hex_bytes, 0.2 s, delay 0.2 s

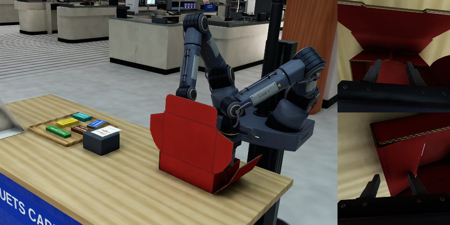R 66 624 1399, -13 85 -50, 73 -26 -64, 62. L 241 616 1235, 0 100 -1, -66 0 -75, 55. Base. Camera 702, 2 32 95, 100 -5 0

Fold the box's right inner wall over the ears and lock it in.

8597D58A497280073A9508008008008008008006DC800800800
